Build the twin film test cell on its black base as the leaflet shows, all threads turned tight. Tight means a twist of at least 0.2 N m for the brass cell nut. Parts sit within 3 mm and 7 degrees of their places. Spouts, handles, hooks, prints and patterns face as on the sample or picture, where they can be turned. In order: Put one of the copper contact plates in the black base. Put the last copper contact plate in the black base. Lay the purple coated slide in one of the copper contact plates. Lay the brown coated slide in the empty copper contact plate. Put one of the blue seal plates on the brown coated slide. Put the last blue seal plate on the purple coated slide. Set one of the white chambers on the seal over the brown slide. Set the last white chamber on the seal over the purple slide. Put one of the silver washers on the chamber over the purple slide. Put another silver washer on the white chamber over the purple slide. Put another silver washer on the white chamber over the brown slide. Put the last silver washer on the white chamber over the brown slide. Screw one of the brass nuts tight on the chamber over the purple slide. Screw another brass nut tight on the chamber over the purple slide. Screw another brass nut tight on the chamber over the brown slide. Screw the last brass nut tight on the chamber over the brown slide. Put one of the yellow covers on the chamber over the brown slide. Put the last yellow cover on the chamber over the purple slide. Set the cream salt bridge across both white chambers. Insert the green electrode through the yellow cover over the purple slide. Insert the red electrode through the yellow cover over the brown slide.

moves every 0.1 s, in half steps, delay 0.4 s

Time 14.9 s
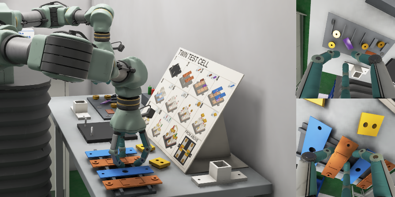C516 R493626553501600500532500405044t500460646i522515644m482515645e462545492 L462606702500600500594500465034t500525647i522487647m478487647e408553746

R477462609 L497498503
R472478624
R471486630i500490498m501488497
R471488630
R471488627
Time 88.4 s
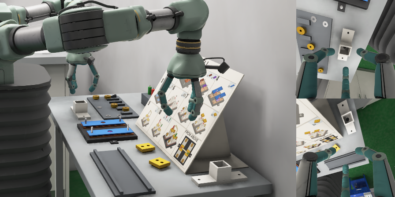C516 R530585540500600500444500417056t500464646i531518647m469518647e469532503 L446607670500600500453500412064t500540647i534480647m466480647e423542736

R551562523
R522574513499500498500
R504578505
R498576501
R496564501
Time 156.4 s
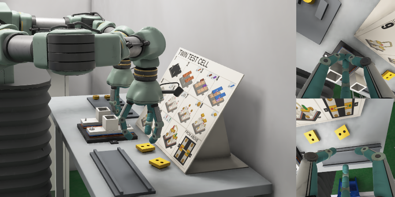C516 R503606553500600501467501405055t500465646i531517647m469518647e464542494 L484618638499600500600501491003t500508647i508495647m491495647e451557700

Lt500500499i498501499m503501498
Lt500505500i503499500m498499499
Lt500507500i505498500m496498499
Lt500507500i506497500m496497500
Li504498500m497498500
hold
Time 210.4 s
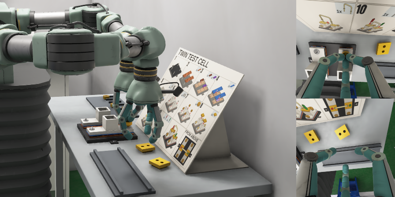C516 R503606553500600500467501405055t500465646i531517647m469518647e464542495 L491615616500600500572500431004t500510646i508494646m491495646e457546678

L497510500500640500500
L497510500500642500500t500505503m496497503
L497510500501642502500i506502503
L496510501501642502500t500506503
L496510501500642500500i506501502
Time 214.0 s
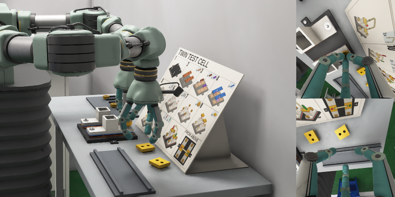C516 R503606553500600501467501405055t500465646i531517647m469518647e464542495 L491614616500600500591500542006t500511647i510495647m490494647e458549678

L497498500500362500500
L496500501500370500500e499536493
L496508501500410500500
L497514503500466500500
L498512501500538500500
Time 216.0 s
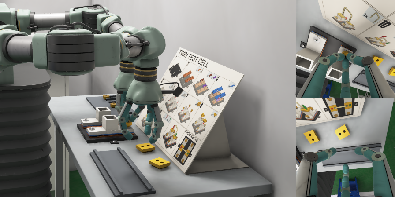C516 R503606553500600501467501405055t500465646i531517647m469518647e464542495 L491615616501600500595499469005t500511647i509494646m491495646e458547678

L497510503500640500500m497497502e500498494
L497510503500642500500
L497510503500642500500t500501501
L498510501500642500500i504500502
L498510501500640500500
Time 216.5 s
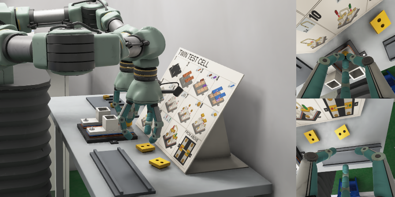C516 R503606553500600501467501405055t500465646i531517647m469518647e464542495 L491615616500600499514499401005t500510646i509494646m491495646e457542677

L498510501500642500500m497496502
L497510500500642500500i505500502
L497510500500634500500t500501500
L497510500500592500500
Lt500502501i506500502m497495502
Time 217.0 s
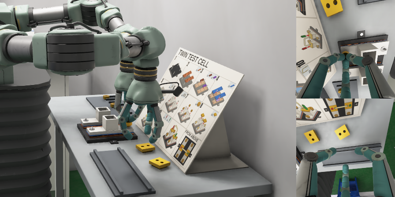C516 R503606553500600501467501405055t500465646i531517647m469518647e464542495 L491615616500600500418500443004t500510646i508494646m491495646e457539676

hold
hold
Li506499503m497494503
L496508501i506499503
L496500501
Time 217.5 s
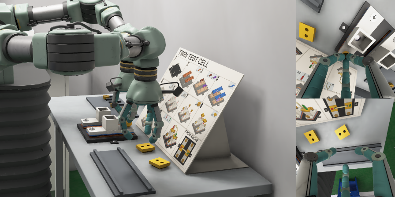C516 R503606553500600501467501405055t500465646i531517647m469518647e464542495 L491615616500600500401500513005t500510646i508495646m490496646e457536675

L498492501498496501500t500502502
L498490501498454501500
L498492501500406500500t500499500
L497494503500374500500t500499499i498500499m501502499e503516503
L495496504500364500500i496500498m502504498
L497498503500362500500
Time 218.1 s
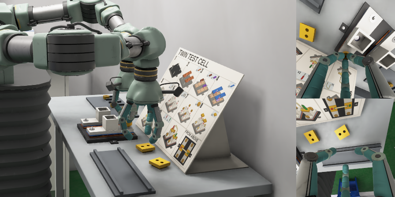C516 R503607553500600501467501405055t500465646i531517647m469518647e464542495 L491615616500600500401500510010t500512647i513495648m489491648e457536675

L497498503500362500500m502503499
L497498500500362500500
L496496501500362500500
L496498501500360500500
L497498503500360500500e503524503
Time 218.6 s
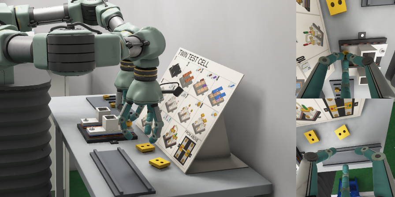C516 R503606553500600501467501405055t500465646i531517647m469518647e464542495 L491614616500600500438499421008t500511647i511494647m489493647e457538676

L497498503500362500500
L497498503502362499500
L497496500502362499500
L497498500500362500500
L497498500500362500500
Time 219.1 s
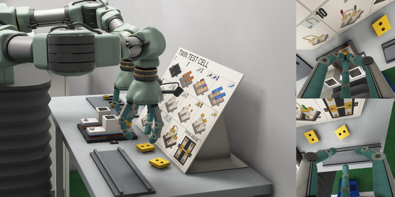C516 R503607553500600501467501405055t500465646i531517647m469518647e464542495 L491614616500600499544500410007t500511647i510494647m491495647e457541677

L497498503500362500500e503534500
L496498501500362500500
L496498501500362500500
L496498501500362500500
L497498500500362500500
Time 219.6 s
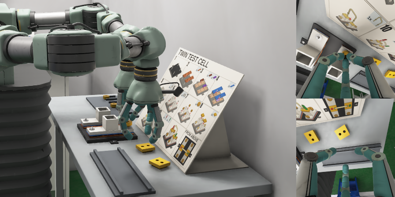C516 R503606553500600501467501405055t500465646i531517647m469518647e464542495 L491614616500600500600500510007t500511647i510494647m491495647e457547678

L498496501500362500500
L498498501500362500500
L498498501502362499500
L497500500500370500500
L496508501500410500500
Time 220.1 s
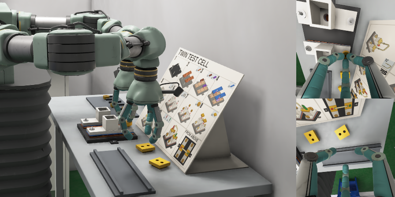C516 R503606553500600501467501405055t500465646i531517647m469518647e464542495 L491614616500600500545500589007t500511647i510494647m491495647e458553678

L496516501500464500500
L497514503500538500500
L497512503500596500500i499500500
L497510503500630500500m499499500e503482495
L498510501500638500500e502484496
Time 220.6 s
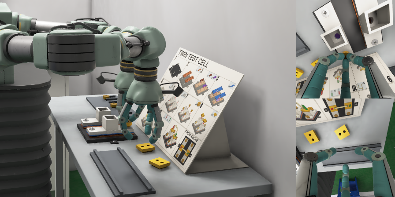C516 R503606553500600501467501405055t500465646i531517647m469518647e464542495 L491615616500600500455500589006t500511647i510494647m491495647e457559678

L498510501500640500500
L498510501500642500500i501501501
L498510501500642500500
L498510501500642500500m499498501
L498510501500642500500t500502501i502501501
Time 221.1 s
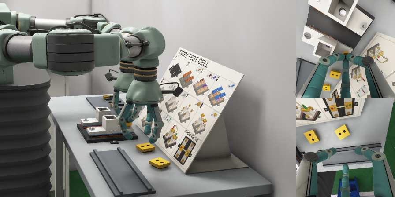C516 R503606553500600501467501405055t500465646i531517647m469518647e464542495 L491615616500600500532500595005t500510646i509494646m491495646e458556678

L498510501500642500500
L498510501500642500500
L498510501500642500500
L497510500500642500500t500503502m498498502
L497510500498642501500i502501501e499496498
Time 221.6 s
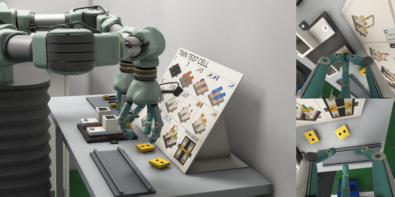C516 R503606553500600501467501405055t500465646i531517647m469518647e464542495 L491615616500600501600500502005t500510646i509494646m491495646e458547678

L497510500498642501500
L497510500498642501500i502502501
L497512500500642500500t500504502m497499502
L496512501500642500500
L496512501500642500500i503502501
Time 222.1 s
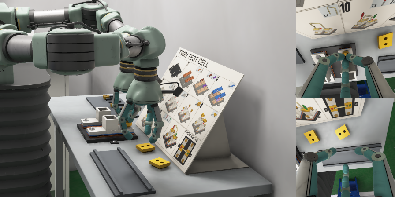C516 R503606553500600501467501405055t500465646i531517647m469518647e464542495 L491615616500600500555500417005t500510646i509494646m491494646e457543677

L496512501500642500500
L496512501500642500500t500505502m496498502
L496512501501642502500
L496512501501642502500
L494512500501632502500
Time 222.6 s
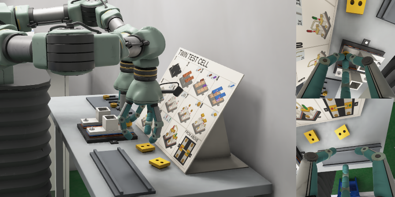C516 R503606553500600501467501405055t500465646i531517647m469518647e464542495 L491615616500600500450500414005t500510646i509494646m491495646e457539676

L496512501500592500500i503500502
Lm496497502
Lt500505502
L494512502
Li504499502
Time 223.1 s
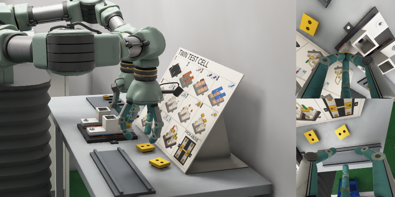C516 R503606553500600501467501405055t500465646i531517647m469518647e464542495 L491616616500600500400500503005t500510646i509496646m491495646e457536674

L494510502
L494500502t500505503i504498502
L494492502500494503500m496496503
L495490504500454503500e501508502
L497492503500406500500t500499499m498498501
L497496503500374500500t500496498i498500499m502501499
L496496501500364500500t500496498m503502498
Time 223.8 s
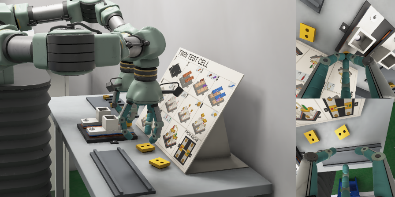C516 R503606553500600501467501405055t500465646i531517647m469518647e464542495 L491615616500600500401500513006t500511647i509496647m490495647e456536674

L497496503500362500500m503503498
L497498500502362499500
L497498503502362499500
L496498501500362500500
L497498503499362498500e504526505
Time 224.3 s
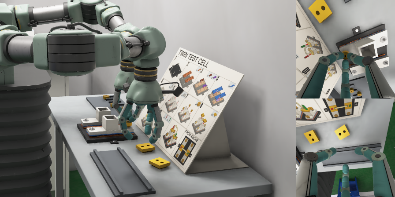C516 R503606553500600501467501405055t500465646i531517647m469518647e464542495 L491614616499600500422499437009t500512647i511494647m489493648e457537676

L498498501499362498500
L497498503500360500500
L496496501500360500500
L496498501500362500500
L496498501500362500500
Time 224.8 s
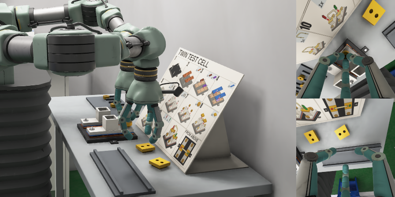C516 R503606553500600501467501405055t500465646i531517647m469518647e464542495 L491614616500600500511500401007t500511647i510494647m490495647e457540677

L496498501500362500500
L497496500500362500500
L497498500500362500500
L497498500500362500500e502530499
L497498503500362500500
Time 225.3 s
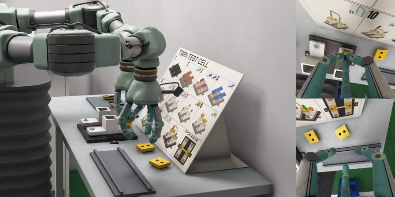C516 R503606553500600501467501405055t500465646i531517647m469518647e464542495 L491615616500600500597500477007t500511647i510494647m490495647e457545678

L497498503500362500500
L497498500500362500500
L497498500500362500500
L497496500500362500500
L497498503500370500500e500536494
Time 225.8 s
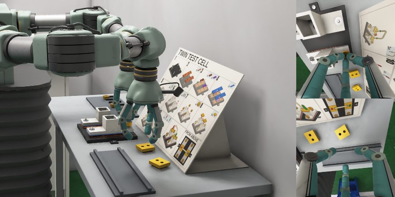C516 R503607553500600501467501405055t500465646i531517647m469518647e464543495 L491615616500600500572500569007t500511647i510494647m490495647e458550678

L496508501500410500500
L496518501500466500500
L497514500500538500500
L497510503500596500500
L498510504500628500500
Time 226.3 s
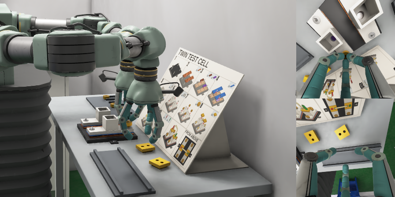C516 R503606553500600501467501405055t500465646i531517647m469518647e464542495 L491614616500600500471500596007t500511647i510494647m490495647e458556678

L498510504500638500500m500498501
L500510503500640500500
L498510501502642499500t500498499m500497501
L498510501502642499500
L498510501500642500500m499497502
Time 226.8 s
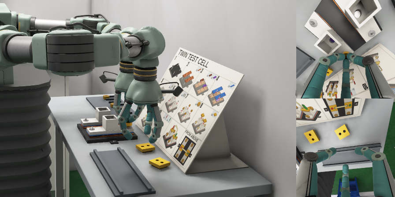C516 R503606553500600501467501405055t500465646i531517647m469518647e464542495 L491616616500600500500500600006t500512647i509495646m490496646e458556678

L497510503501642502500t500498499
L497510503500642500500i502498502m498497502
L497510503500642500500e500492494
L497510503500642500500i503499502
L497510503500642500500m497496503
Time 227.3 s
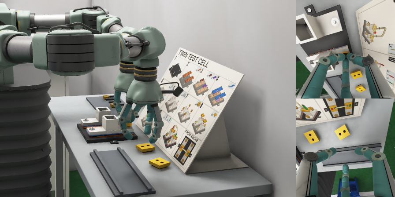C516 R503606553500600501467501405055t500465646i531517647m469518647e464542495 L491616616500600500589500545005t500512647i508495646m492495646e458548678

L495510504500642500500i504499503m496496503
L495510504500640500500
L497510503500640500500i505499503
L497510503500642500500m495495503
L497510503500642500500i506499503
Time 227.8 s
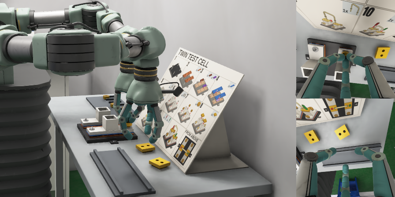C516 R503606553500600501467501405055t500465646i531517647m469518647e464542495 L491616616500600500579500439004t500511647i508494646m492495646e457544677

L497510503500642500500
L497510503500642500500i507500503m495495503
L497510503500642500500
L498510501500642500500i508500503m494495503
L498510501500640500500
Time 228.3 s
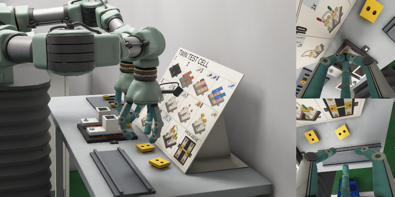C516 R503606553500600501467501405055t500465646i531517647m469518647e464542495 L491616616500600500481500402004t500511647i507494646m492495646e457539676

L498510501500632500500i509500504m494494504
L498510501501592502500
L498510501501546502500
Li509499504
Li510499504m494493504
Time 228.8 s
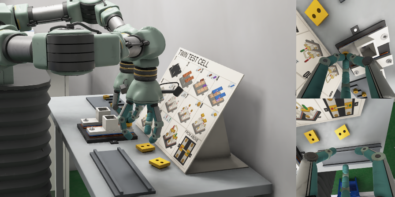C516 R503606553500600501467501405055t500465646i531517647m469518647e464542495 L491616616500600500403500474004t500511647i508495646m491496646e457536675

hold
L497510503m494493504
L497500503t500497499i511498504m494493504
L497492503498494501500m494493504
L497492503498454501500t500498499e501508504
L497494503500406500500t500501500i502499500m497497501e501510504
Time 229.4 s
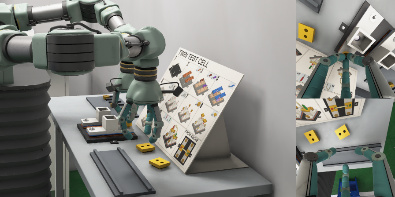C516 R503606553500600501467501405055t500465646i531517647m469518647e464542495 L491616616500600500401500513005t500512647i508495646m491495646e456535674

L496494501500376500500i494500498m503504498
L496494501500366497500i492501497m505505497
L496496501500364500500
L497498503500362500500m503503498
L498498501500362500500e503520503
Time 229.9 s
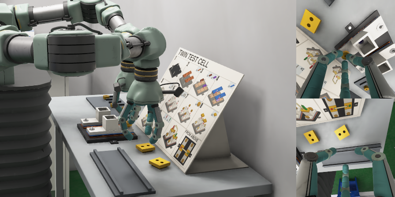C516 R503607553500600501467500405055t500465646i531517647m469518647e464542495 L491615616499600500403499476015t500510646i517494649m486489650e456536675

L498498501500362500500
L496498501500364500500
L497498503502364499500
L496498501502364499500
L496498501500362500500
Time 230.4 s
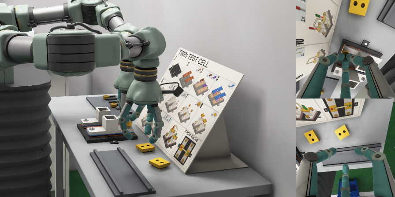C516 R503606553500600501467501405055t500465646i531517647m469518647e464542495 L491615616500600500477500403006t500510646i510494647m491494647e457538676

L496498501499362498500
L497496503500362500500
L498498501500364500500e503526500
L497498500500364500500
L497498500500362500500
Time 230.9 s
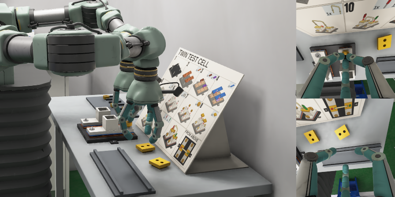C516 R503606553500600501467501405055t500465646i531517647m469518647e464542495 L491615616500600500576500435006t500510646i510494647m491494647e457541677

L497496500500362500500
L496498501500362500500
L497498503500364500500
Re503498503 L497498503500364500500e502534496
L498498501500372500500
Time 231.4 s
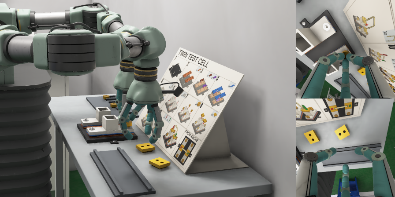C516 R503606553500600501467501405055t500465646i531517647m469518647e464542495 L491615616500600500592500539006t500510646i510494647m491494647e457546678

L497508500500412500500
L497516500500466500500
L496514501500538500500
L497512503502594499500
L497512503502626499500t500501501
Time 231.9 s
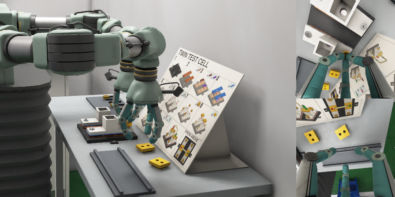C516 R503606553500600501467501405055t500465646i531517647m469518647e464542495 L491615616500600500511500599006t500510646i510494647m491494647e458552678

L497514503500638500500m499498501
L498516504501640502500t500503502
L500518503501640502500i504500502m498497502
L498520501500640500500t500504502i504501502
L500522503500640500500i505502502m498496502
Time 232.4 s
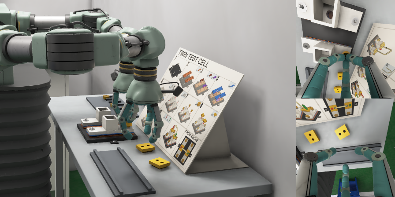C516 R503606553500600501467501405055t500465646i531517647m469518647e464542495 L491616616501600500556499583003t500509645i507494645m491496645e458551678

L498524504500640500500t500505503m498495503
L500524503500640500500i506503503m498494503
L500524503500640500500t500506503m498493503
L498524504501640502500i507503503m499492503
L497524505501640502500t500507503
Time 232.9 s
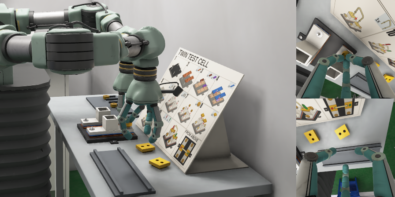C516 R503606553500600501467501405055t500465646i531517647m469518647e464542495 L491616616501600500599499488004t500509645i506491645m491498645e457545677

L497524505501634502500i509505503m498491503
L495524504501594502500t500507504i509503504m498491504
L497524505501548502500t500508504i509502504m499490504
L497524503500516500500t500502501i510501504m497490504
L497524503500506500500i511500505m496489505
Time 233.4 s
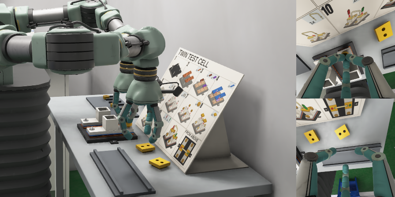C516 R503606553500600501467501405055t500465646i531517647m469518647e464542495 L491616616501600499535499406002t500509646i507495646m490498645e457540676

Lt500498499i511499505
Lt500497499m495489505
Lt500497498i512499505m494489505
Lt500496498i512498505m493488505
Li513498505
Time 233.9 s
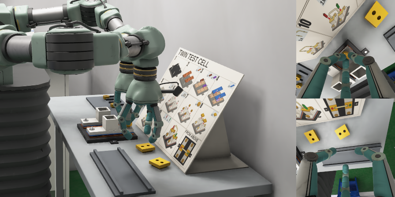C516 R503606553500600501467501405055t500465646i531517647m469518647e464542495 L491616616501600500505499400005t500515649i507497645m493496645e457539676

L498522504t500497499m492488506
L498510504i514498506
L498498504t500503499i518495505m487485505
L498494504t500513500i527490504m478480504
L497494505i525488502m477483502
Li506493499m489497499
Li493499497m501507497e502504499
L494494500i489502497m507510497
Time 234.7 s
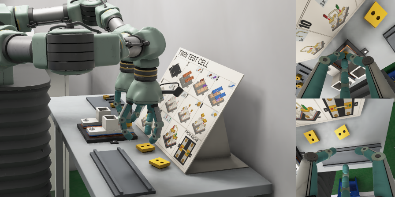C516 R503607553500600501467501405055t500465646i531517647m469518647e464542495 L491615616500600500505500400013t500512646i516495648m489489648e457539675

L497496500500498500500i492502498m506507498
hold
L498500501
L496506501m501501500
L496512501
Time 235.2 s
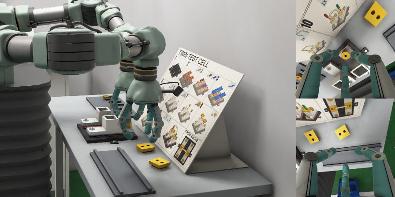C516 R503606553500600501467501405055t500465646i531517647m469518647e464542495 L491615616500600500504500400035t500523646i523488647m477486647e457538676

L496518501i499500500
L497518503
L498512501
hold
hold
